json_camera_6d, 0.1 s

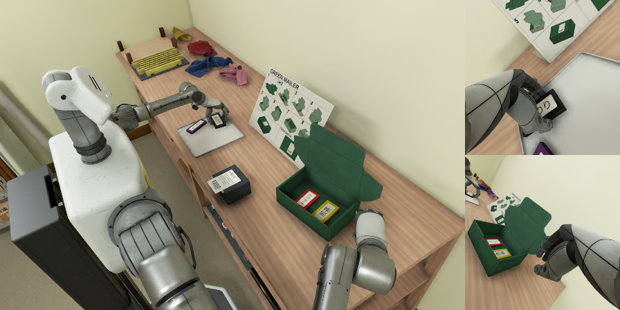R 355 205 902, 26 32 91, 22 -94 27, 16, tips 16 34 134, 25 66 135, 6 67 135, -11 68 131. L -73 -175 1675, 13 72 68, -95 29 -13, 54, tips 13 -15 134, 24 -86 136, 6 -85 136, -12 -84 131. Base. Camera 1016, -13 -73 -68
{"right": {"position": [0.355, 0.205, 0.902], "rotation": [-0.941, -0.128, 0.313, 0.217, -0.939, 0.268], "gripper": 0.016, "thumb": [0.016, 0.034, 0.134], "index": [0.025, 0.066, 0.135], "middle": [0.006, 0.067, 0.135], "ring": [-0.011, 0.068, 0.131]}, "left": {"position": [-0.073, -0.175, 1.675], "rotation": [0.293, 0.623, -0.725, -0.947, 0.294, -0.130], "gripper": 0.054, "thumb": [0.013, -0.015, 0.134], "index": [0.024, -0.086, 0.136], "middle": [0.006, -0.085, 0.136], "ring": [-0.012, -0.084, 0.131]}, "base": [0.000, 0.000, 0.000]}

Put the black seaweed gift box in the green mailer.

{"right": {"position": [0.355, 0.205, 0.902], "rotation": [-0.941, -0.128, 0.312, 0.217, -0.939, 0.267], "gripper": 0.016, "thumb": [0.016, 0.034, 0.134], "index": [0.025, 0.066, 0.135], "middle": [0.006, 0.067, 0.135], "ring": [-0.011, 0.068, 0.131]}, "left": {"position": [-0.073, -0.183, 1.665], "rotation": [0.293, 0.623, -0.725, -0.947, 0.294, -0.130], "gripper": 0.039, "thumb": [0.013, -0.024, 0.133], "index": [0.024, -0.081, 0.135], "middle": [0.006, -0.081, 0.135], "ring": [-0.012, -0.082, 0.131]}, "base": [0.000, 0.000, 0.000]}
